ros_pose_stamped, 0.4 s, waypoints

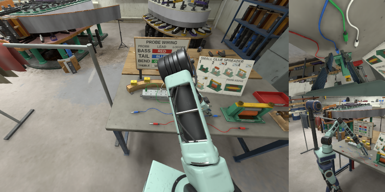R 561 -124 58, 23 -68 -70, 94 33 -1, 32. Base. Camera -7 163 711, 62 24 -74, 35 -94 0
pose: {position: {x: 0.5608, y: -0.1237, z: 0.0576}, orientation: {x: 0.533, y: 0.752, z: -0.228, w: 0.315}}
gripper: {position: 0.0317}
base: {forward: 0.0000, left: 0.0000, turn_left: 0.000}

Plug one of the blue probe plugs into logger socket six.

pose: {position: {x: 0.5758, y: -0.1679, z: 0.0230}, orientation: {x: 0.541, y: 0.745, z: -0.234, w: 0.311}}
base: {forward: -0.0001, left: -0.0001, turn_left: 0.000}
